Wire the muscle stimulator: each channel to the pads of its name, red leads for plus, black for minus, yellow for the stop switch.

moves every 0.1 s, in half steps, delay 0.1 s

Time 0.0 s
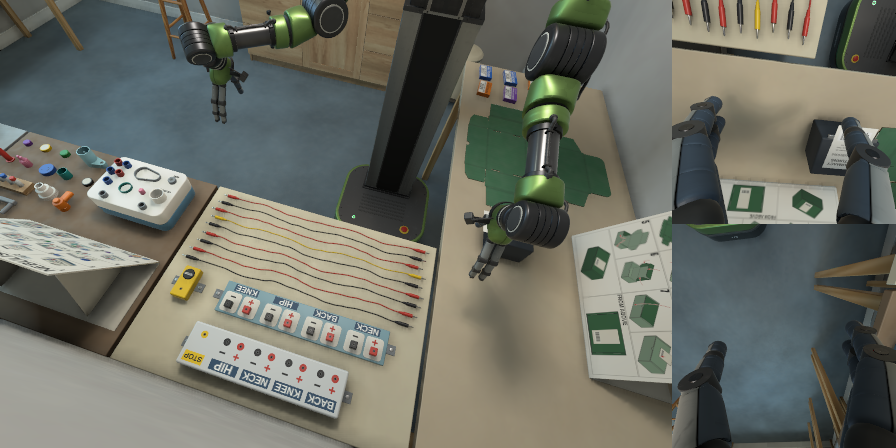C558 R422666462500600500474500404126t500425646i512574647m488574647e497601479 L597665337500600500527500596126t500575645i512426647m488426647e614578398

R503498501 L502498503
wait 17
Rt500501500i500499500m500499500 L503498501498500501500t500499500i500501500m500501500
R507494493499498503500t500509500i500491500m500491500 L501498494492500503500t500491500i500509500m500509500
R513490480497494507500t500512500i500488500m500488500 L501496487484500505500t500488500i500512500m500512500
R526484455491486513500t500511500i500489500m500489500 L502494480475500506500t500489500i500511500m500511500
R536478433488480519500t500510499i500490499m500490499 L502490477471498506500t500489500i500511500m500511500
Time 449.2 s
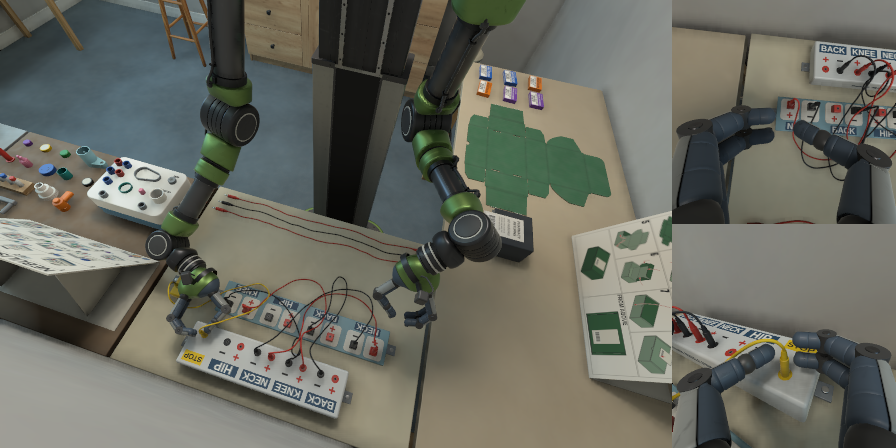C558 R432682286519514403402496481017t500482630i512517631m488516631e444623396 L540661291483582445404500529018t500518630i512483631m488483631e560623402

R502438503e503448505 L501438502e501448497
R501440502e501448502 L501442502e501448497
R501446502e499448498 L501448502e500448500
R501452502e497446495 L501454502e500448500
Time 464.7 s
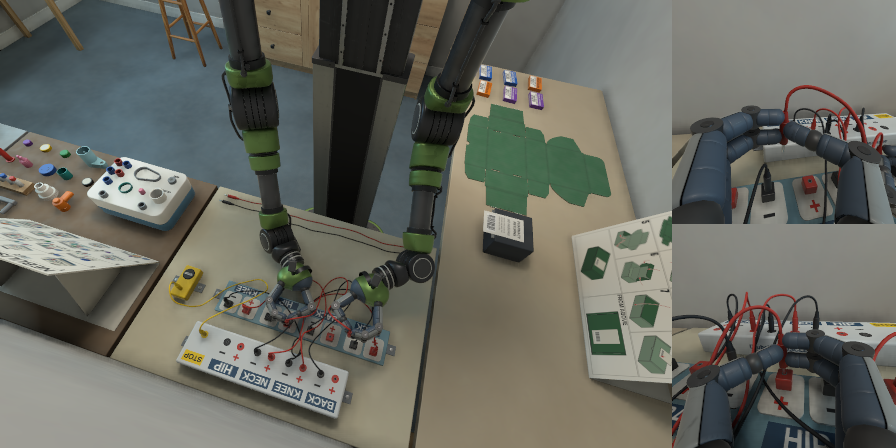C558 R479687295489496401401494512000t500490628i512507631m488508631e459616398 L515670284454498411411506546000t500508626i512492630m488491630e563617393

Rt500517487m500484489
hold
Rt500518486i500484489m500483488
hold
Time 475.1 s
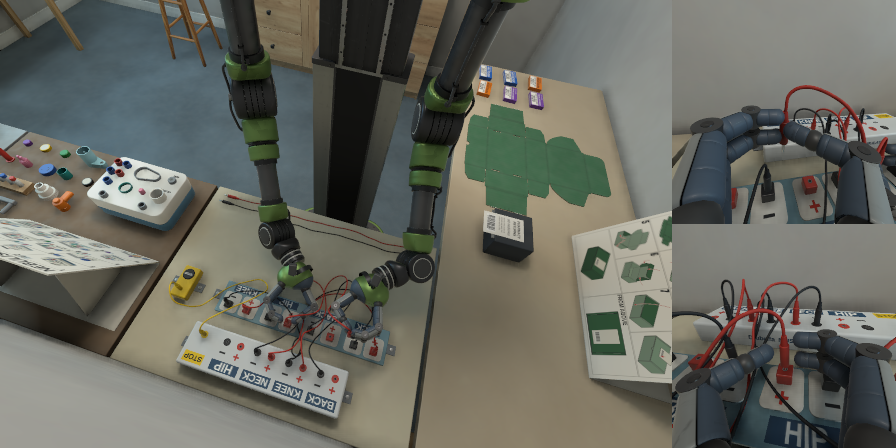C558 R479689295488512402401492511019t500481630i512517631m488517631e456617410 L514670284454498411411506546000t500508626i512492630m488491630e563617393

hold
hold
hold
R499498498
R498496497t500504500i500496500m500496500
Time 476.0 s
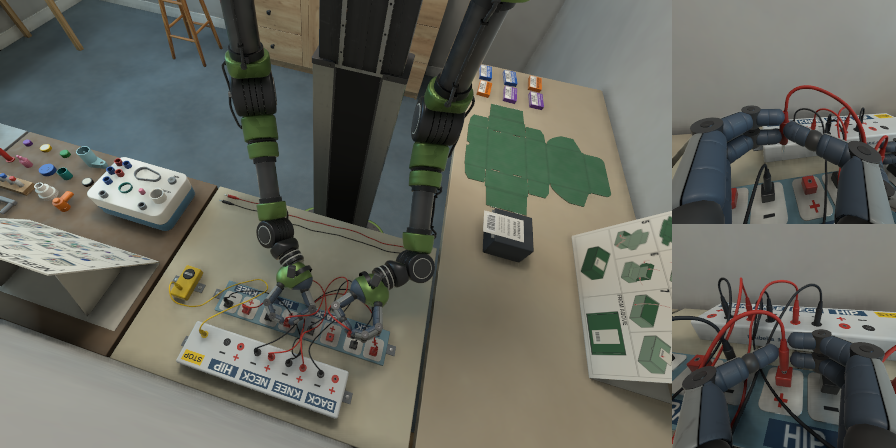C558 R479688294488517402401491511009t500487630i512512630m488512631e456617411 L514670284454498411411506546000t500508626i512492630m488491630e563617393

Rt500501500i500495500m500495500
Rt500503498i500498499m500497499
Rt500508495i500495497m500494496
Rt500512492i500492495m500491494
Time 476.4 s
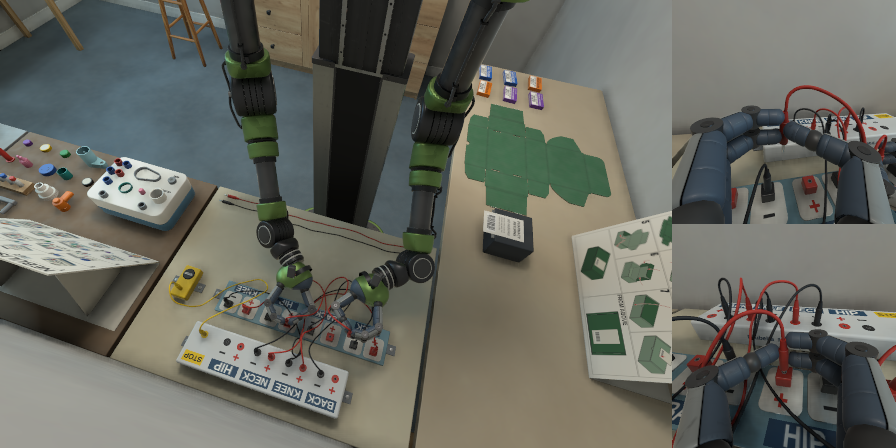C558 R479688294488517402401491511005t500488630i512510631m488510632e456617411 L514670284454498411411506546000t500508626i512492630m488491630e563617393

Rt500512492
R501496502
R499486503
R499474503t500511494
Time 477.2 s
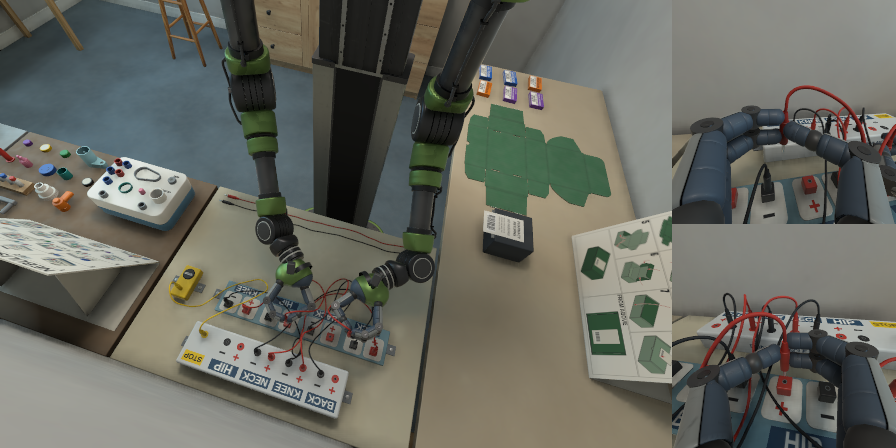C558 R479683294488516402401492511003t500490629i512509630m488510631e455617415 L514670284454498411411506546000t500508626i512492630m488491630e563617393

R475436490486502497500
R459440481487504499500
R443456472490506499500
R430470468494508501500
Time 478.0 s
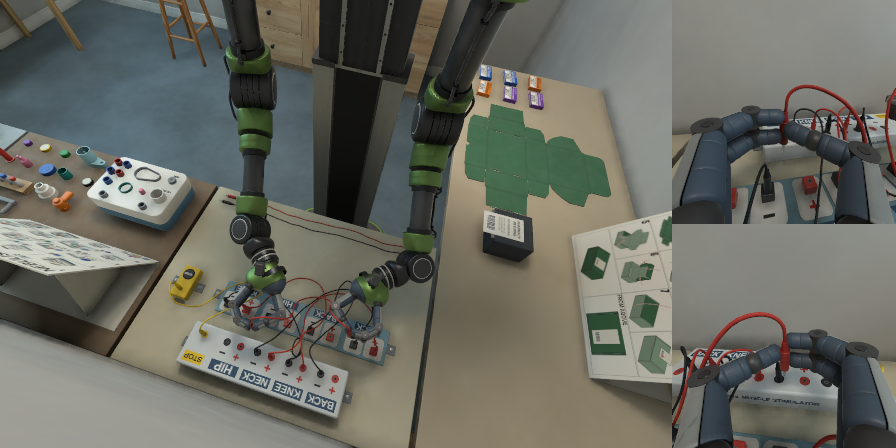C558 R461670286481508402402493518003t500490629i512509630m488510631e456617416 L514670284454498411411506546000t500508626i512492630m488491630e563617393

R458538470512504500500
R477548474514502500500
R489548483512500500500
R497536492510500501500
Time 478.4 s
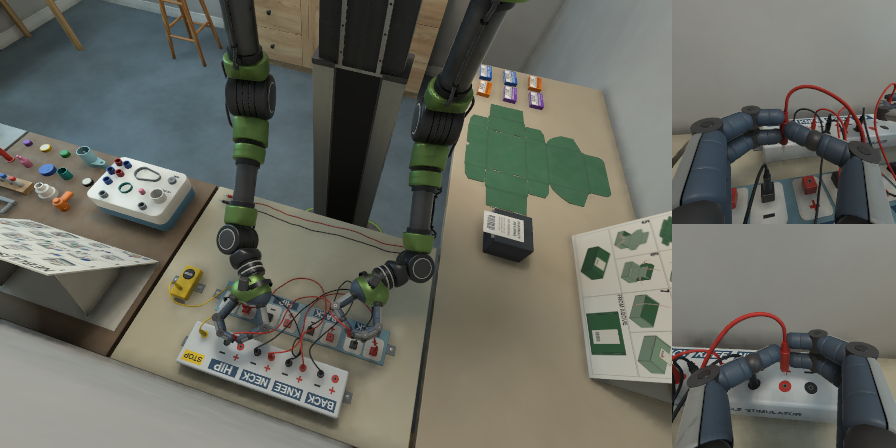C558 R454676280479514403402492520003t500490629i512509630m488510631e455617409 L514670284454498411411506546000t500508626i512492630m488491630e563617393

R499520498
R501508502
R501502502502500499500
hold
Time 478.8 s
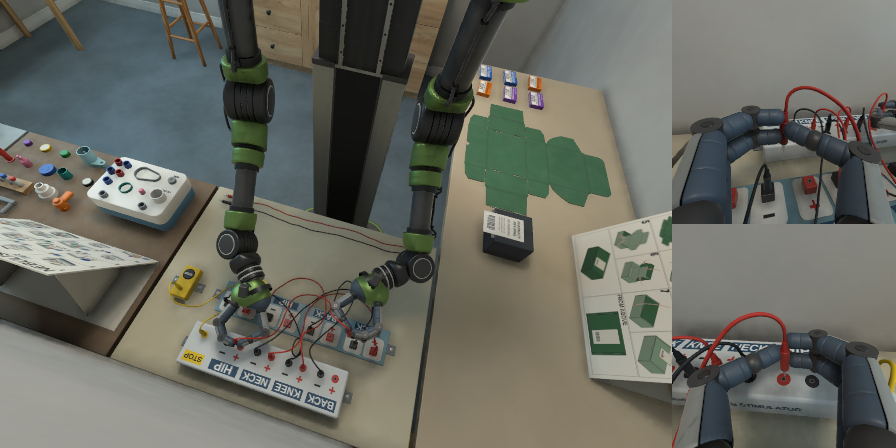C558 R453680280479517404402491520003t500490629i512509630m488510631e455617405 L514670284454498411411506546000t500508626i512492630m488491630e563617393

hold
R503500505496500500500
R504502507494500501500
R503504505494500501500
R500506500
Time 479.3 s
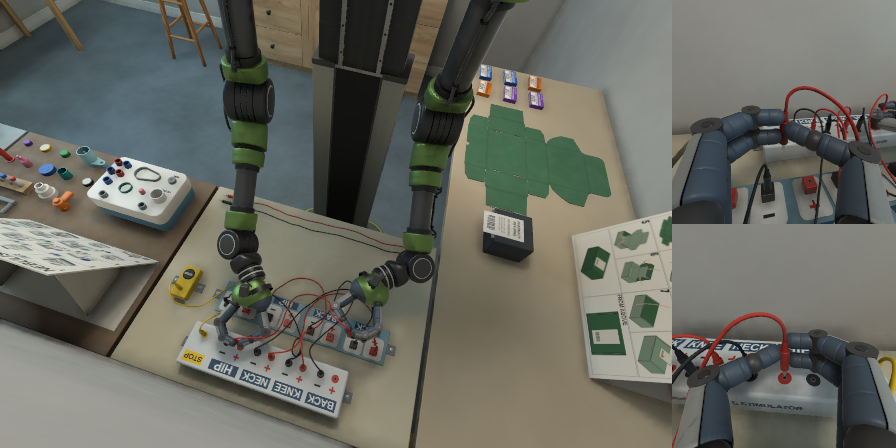C558 R454681280479517404402491520003t500490629i512509630m488510631e455617405 L514670284454498411411506546000t500508626i512492630m488491630e563617393

R499510498
R498510497
R499510498
R500508500
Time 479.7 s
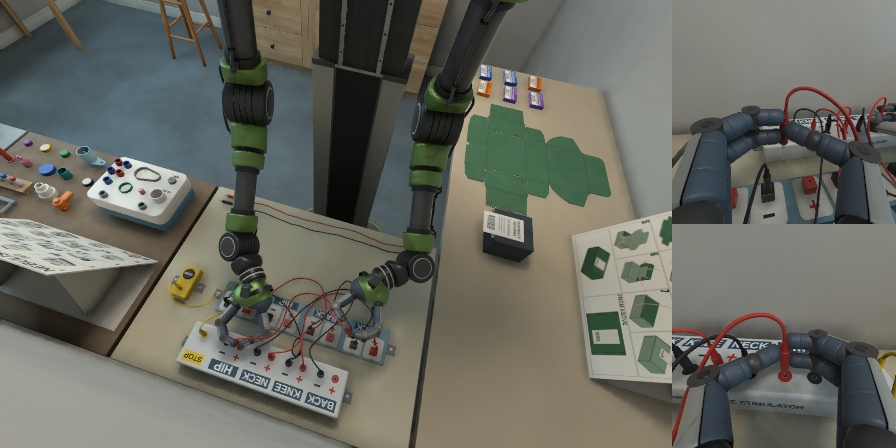C558 R454682280479514403402491520003t500490629i512509630m488510631e455617402 L514670284454498411411506546000t500508626i512492630m488491630e563617393

R500508504
R501506506
hold
R500504504
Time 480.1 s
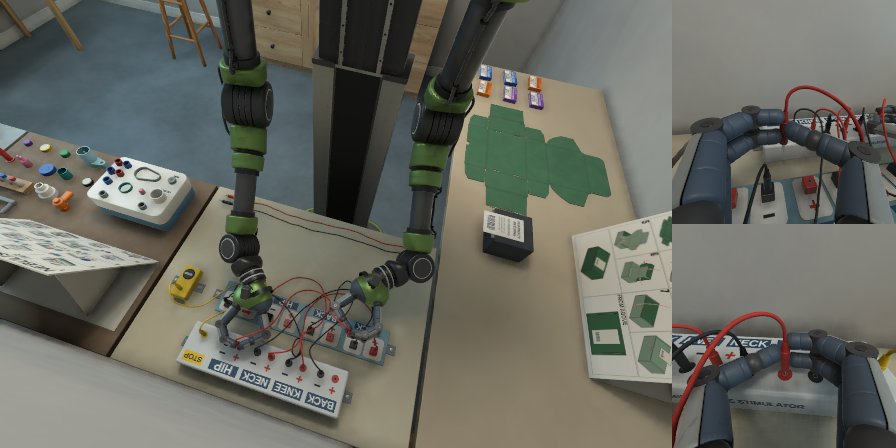C558 R454683279479515403402491520003t500490629i512509630m488510631e454617401 L514670284454498411411506546000t500508626i512492630m488491630e563617393

hold
hold
hold
R501502502t500510494
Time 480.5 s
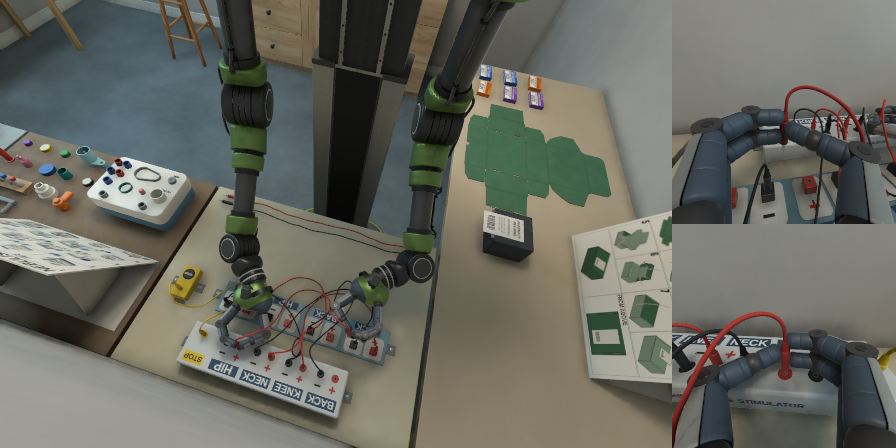C558 R454684279479515403402491520003t500490629i512509630m488510631e454617401 L514670284454498411411506546000t500508626i512492630m488491630e563617393

R501500502t500506496i500496497m500494497
R502498503507500493500t500498499i500502499m500501499
R500496507513502487500t500493501i500506500m500505500
R500496507513502487500t500493501i500507501m500506500
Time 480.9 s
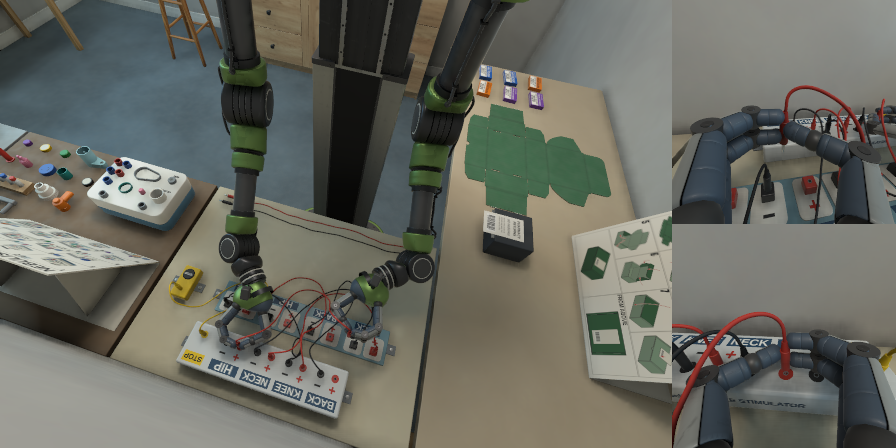C558 R454684279479517404402492520006t500488628i512511630m488512631e454617401 L514670284454498411411506546000t500508626i512492630m488491630e563617393

Rt500493501i500506501m500506500
R499496503t500497501m500503500
Rt500499500i500501500m500501500
hold
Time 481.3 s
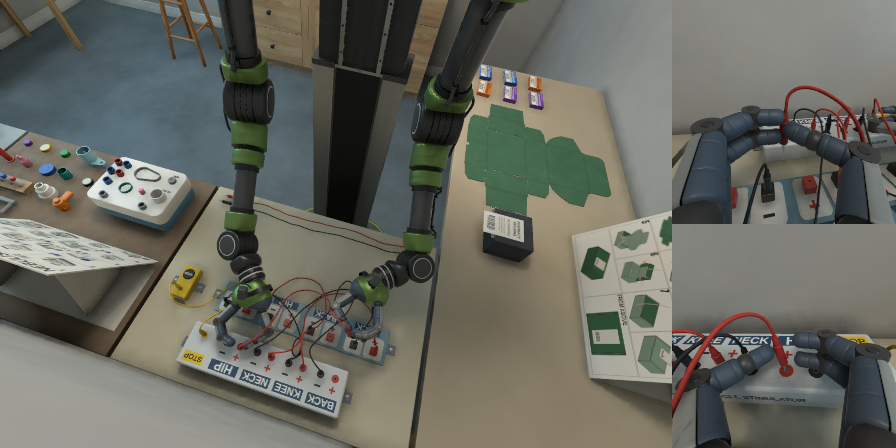C558 R454683280479523405402496520018t500482630i512517631m488517631e455617404 L514670284454498411411506546000t500508626i512492630m488491630e563617393

Rt500501500m500499500
hold
hold
hold
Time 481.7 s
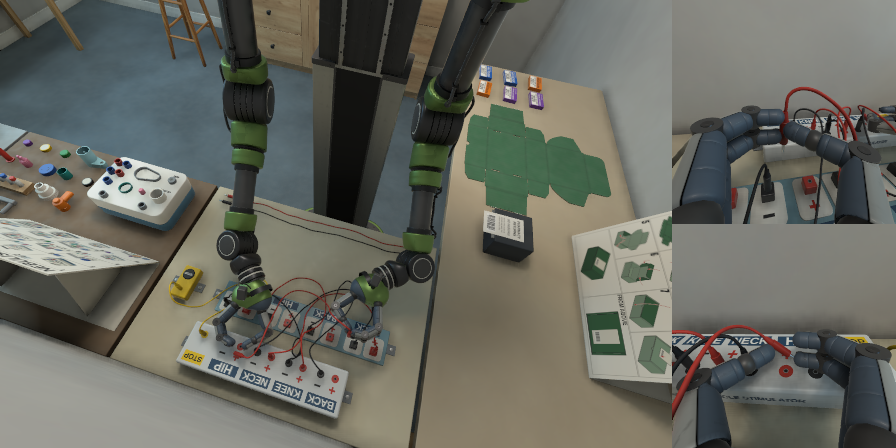C558 R454683280479523405402496520017t500482630i512517631m488516631e455617404 L514670284454498411411506546000t500508626i512492630m488491630e563617393

R501498502502494503500t500498500i500501500m500502500
R503498501508490509500
R503496501512482516500
R502496499517478523500
R500496500519474526500
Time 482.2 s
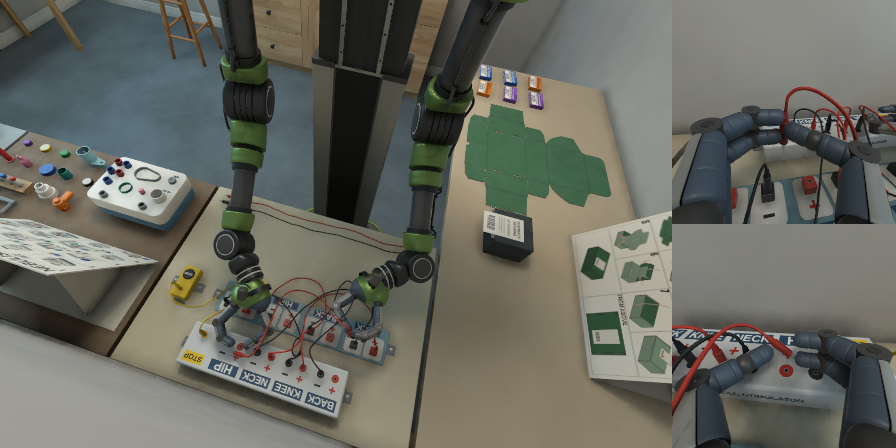C558 R454683280483525405402491515020t500481630i512518631m488518631e455617405 L514670284454498411411506546000t500508626i512492630m488491630e563617393

R500496500521474527500
R500496500521474527500
R503496501521472527500
R502498499521472527500
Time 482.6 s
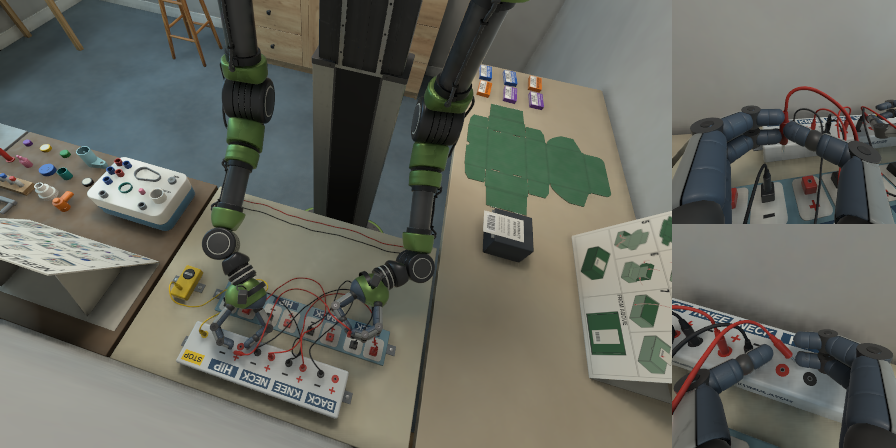C558 R455683280493535406403475498020t500481630i512518631m488518631e454617406 L514670284454498411411506546000t500508626i512492630m488491630e563617393

R502498499521472527500
R501498497522474528500
R501500497522474528500
R501500494521474527500
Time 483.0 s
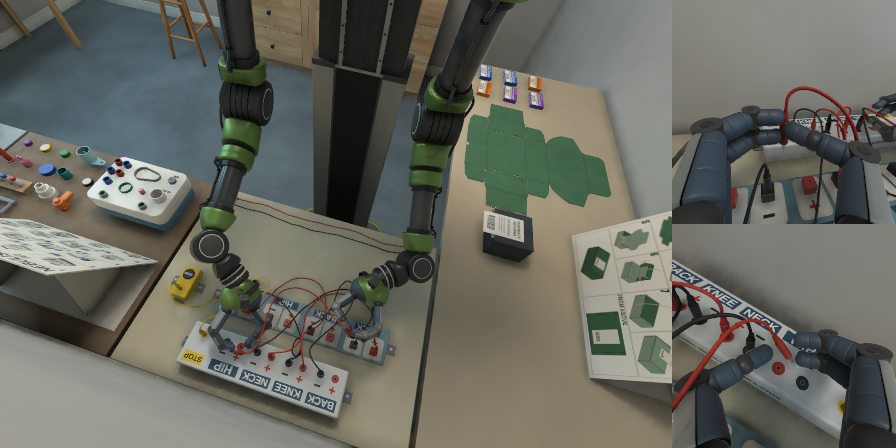C558 R455683279502546411410462478020t500481630i512518631m488518631e453617403 L514670284454498411411506546000t500508626i512492630m488491630e563617393

R502500496521472527500
R502500496521472527500
R501498494521474527500
R501500497517478523500
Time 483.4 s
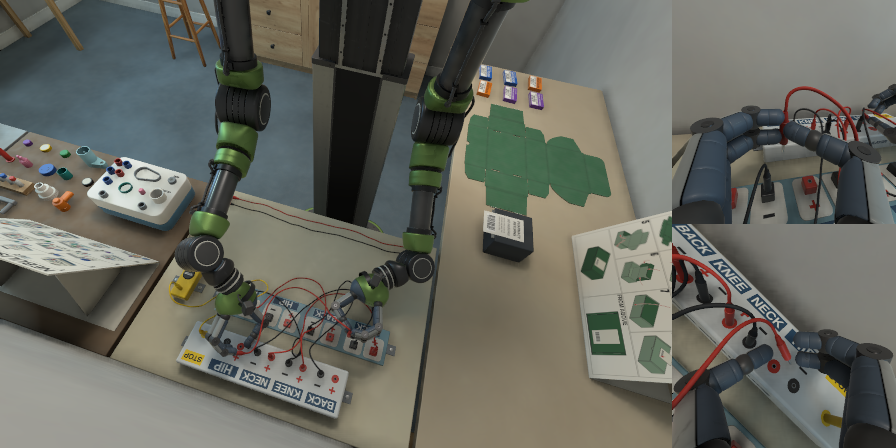C558 R455683278507556418420453461020t500481630i512518631m488518631e453616397 L514670284454498411411506546000t500508626i512492630m488491630e563617393

R501498497513482518500
hold
R500498500
hold
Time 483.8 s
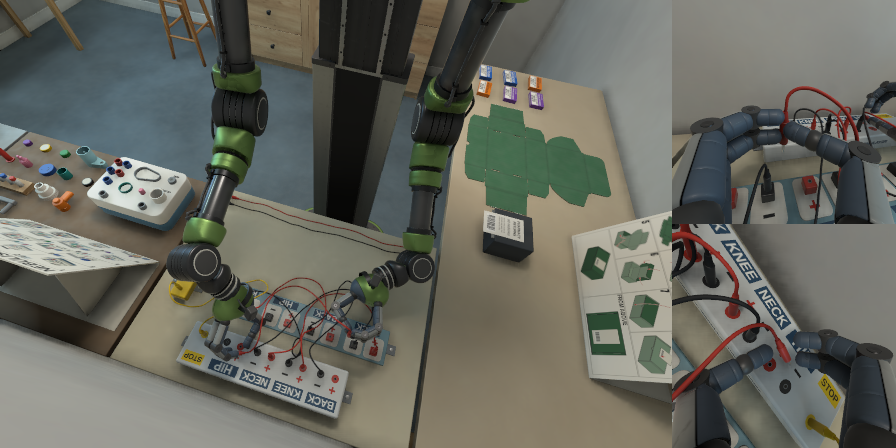C558 R455684278510565425433448446020t500481630i512518631m488518631e452615392 L514670284454498411411506546000t500508626i512492630m488491630e563617393

R501500502501500502500
hold
R501498502
R499498503502498499500
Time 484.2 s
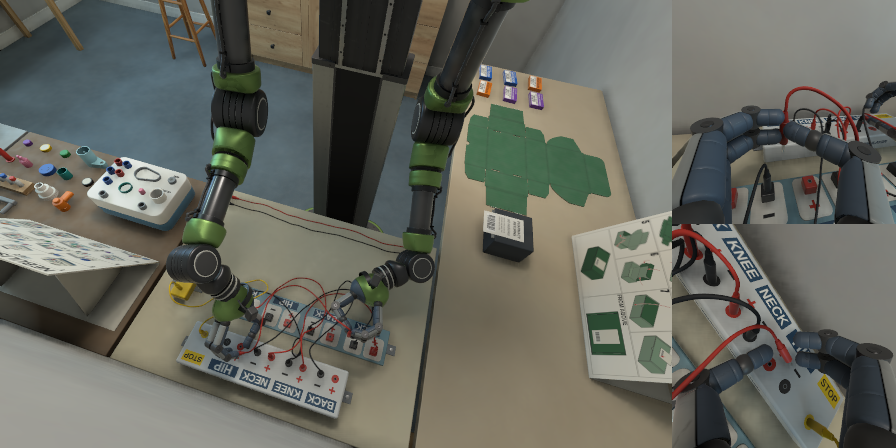C558 R455684278509566426434448446020t500481630i512518631m488518631e452615392 L514670284454498411411506546000t500508626i512492630m488491630e563617393

R498500501505494497500
R497502499510488496500
R496504498514482496500
R496506498518478496500
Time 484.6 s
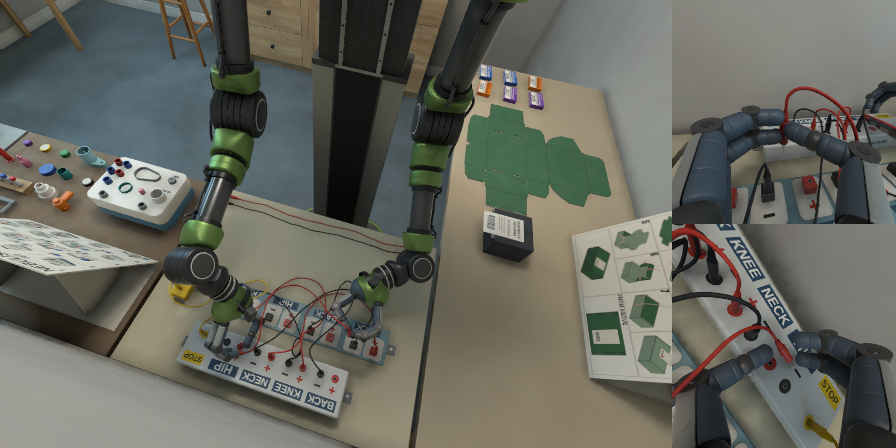C558 R455684278512568428435450442020t500481630i512518631m488518631e451614390 L514670284454498411411506546000t500508626i512492630m488491630e563617393

R496506498521476496500
R496508498521476496500
R500512496518478496500
R502516492514484496500
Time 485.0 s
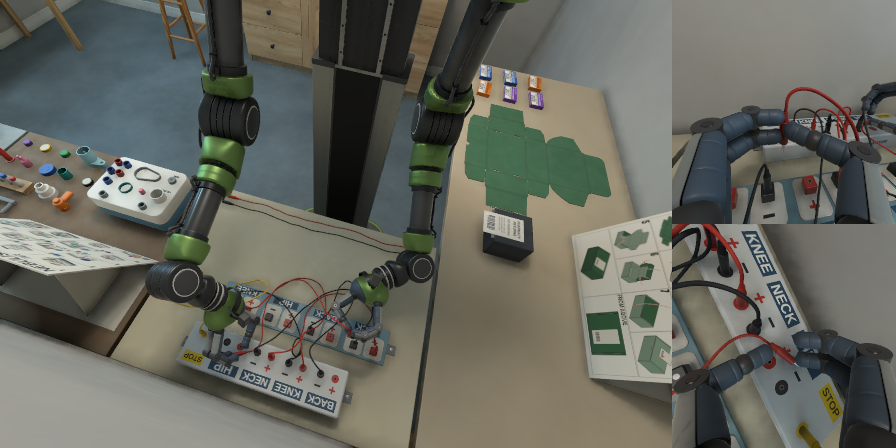C558 R455686277523575438443459429020t500481630i512518631m488518631e449611380 L514670284454498411411506546000t500508626i512492630m488491630e563617393

R503512493509490499500
R502506496504496500500
R501500502
hold
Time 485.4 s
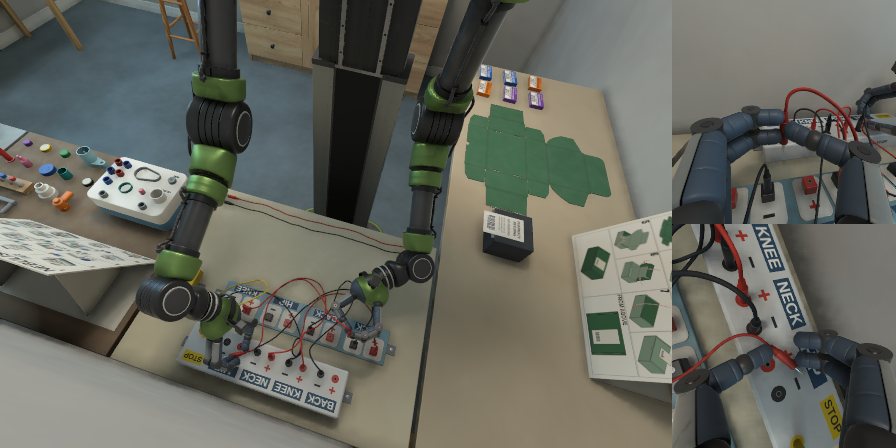C558 R455688276529578445448465422020t500481630i512518631m488518631e447607372 L514670284454498411411506546000t500508626i512492630m488491630e563617393

hold
hold
R501498502
Re500508500 Le500506504
R501496502e500520504 Le502516511
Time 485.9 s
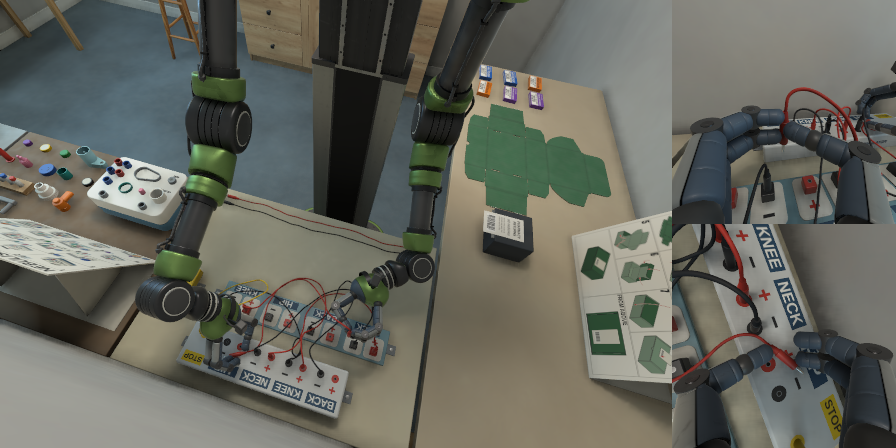C558 R455688276529579445448465422020t500481630i512518631m488518631e447607372 L514670284454498411411506546000t500508626i512492630m488491630e563617393

Re501532509 L499496503e503526520
Re502540511 L499496503e502532522
Re502542511 Le502534522
R501500502e503540508 L501500502e502532518
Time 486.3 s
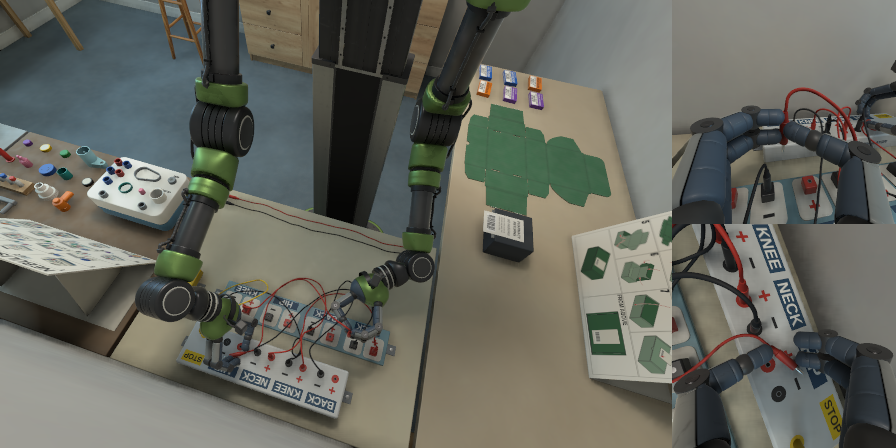C558 R455688276529579445448465422020t500481630i512518631m488518631e447612373 L514670284454498411411506546000t500508626i512492630m488491630e563620396

Re500530504 Le501526513
hold
hold
hold
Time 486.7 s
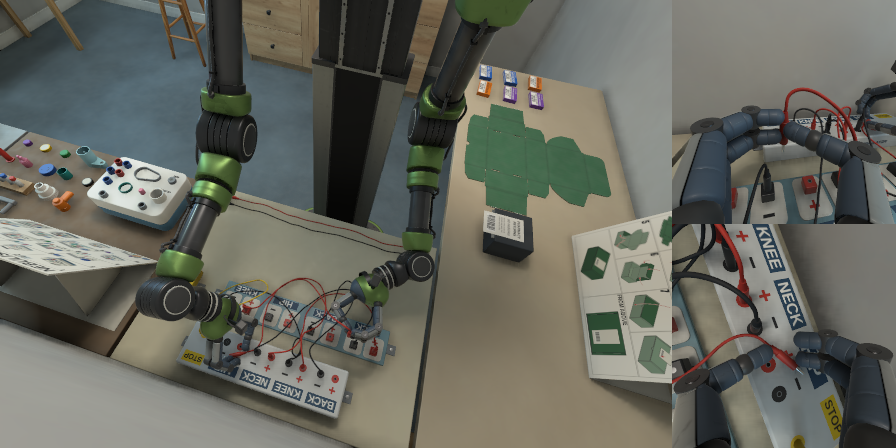C558 R455688276529579445448465422020t500481630i512518631m488518631e447618375 L514670284454498411411506546000t500508626i512492630m488491630e563625399

hold
R499498503506488510500t500502499i500499499m500499499
R498498501512478519500t500504498i500497499m500497499
R498498501514470526500t500502499i500499499m500498499
R499500503515468528500t500504498i500497499m500497499
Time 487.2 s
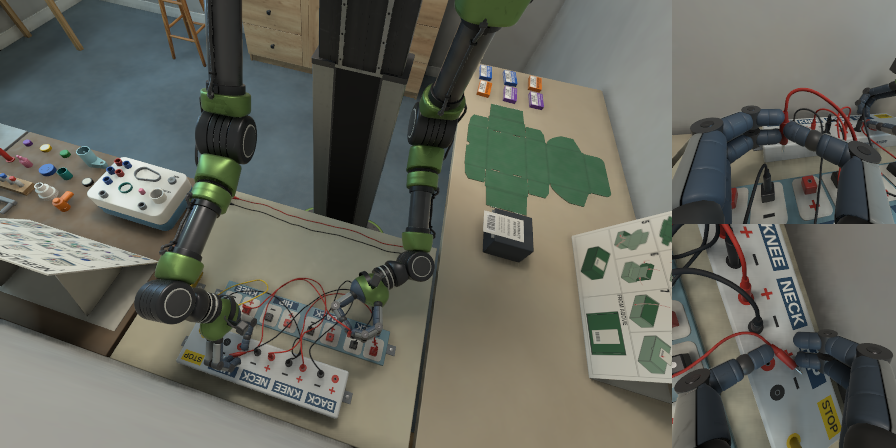C558 R455688276528581449454465418018t500482629i512517630m488518630e448617373 L514670284454498411411506546000t500508626i512492630m488491630e563625399

R499498503518466529500t500499501i500500501m500500501
R499496503518466529500
R499498503518466529500i500501501m500501501
R499498503516468530500
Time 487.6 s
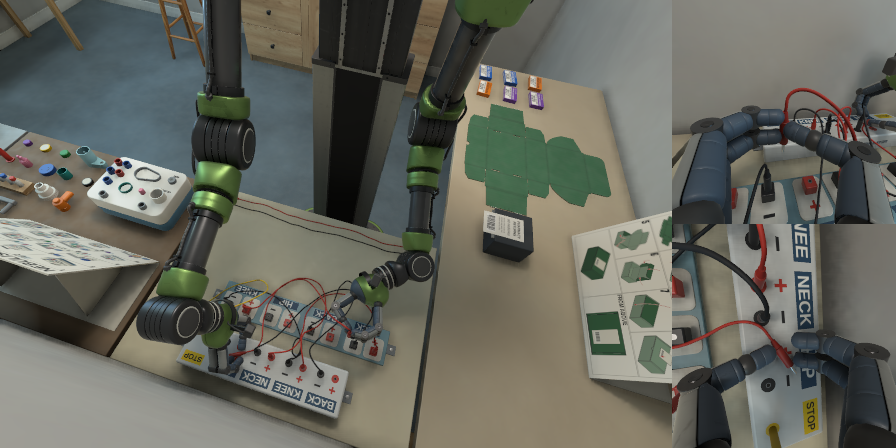C558 R455688276523590463477468408016t500483629i512516630m488516630e449612364 L514670284454498411411506546000t500508626i512492630m488491630e563625399

R501498502516468530500
R501498502516468530500
R499498503518466529500
R499498503518466529500
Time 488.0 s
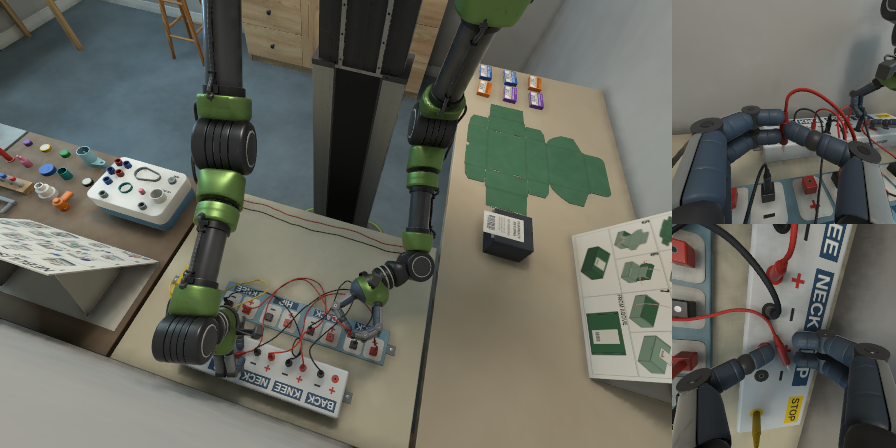C558 R455688277513596476500475403017t500482629i512516631m488517631e452607357 L514670284454498411411506546000t500508626i512492630m488491630e563625399

R499498503518466529500
R499498503515470528500
R499496503510478520500
hold
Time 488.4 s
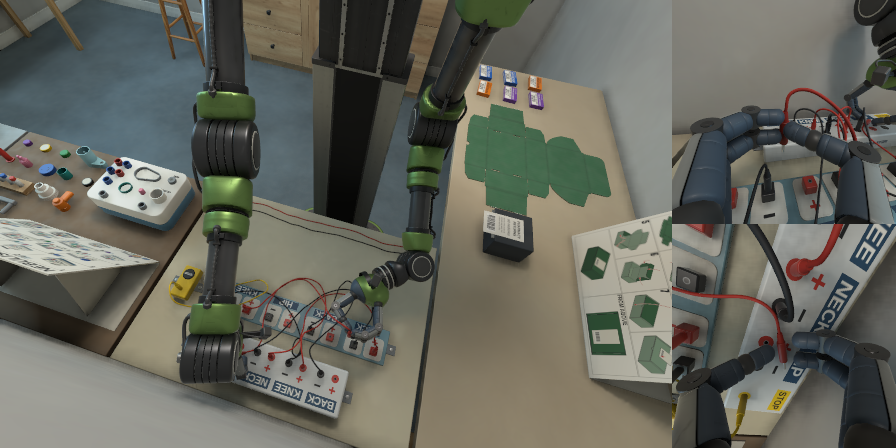C558 R454689277500599487523488403017t500482629i512516631m488517631e457600348 L515670284454498411411506546000t500508626i512492630m488491630e563625399

hold
hold
hold
hold
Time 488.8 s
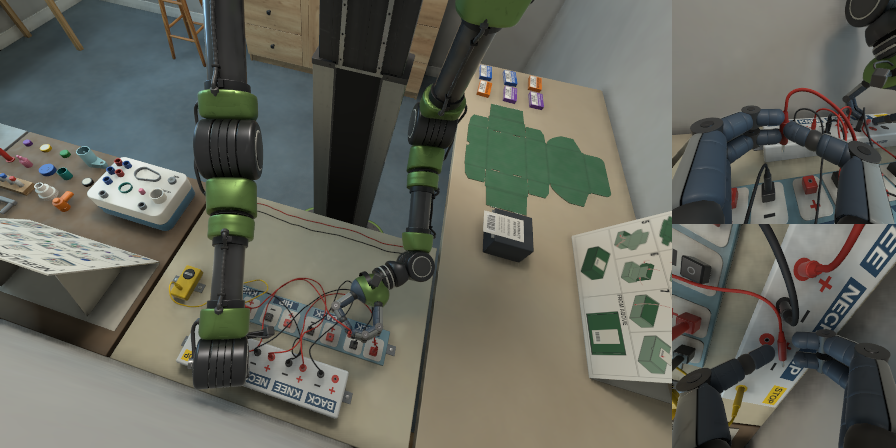C558 R454688277496599489528491404017t500482629i512516631m488517631e458598346 L515670284454498411411506546000t500508626i512492630m488491630e563625399

hold
R499498506
hold
hold
hold
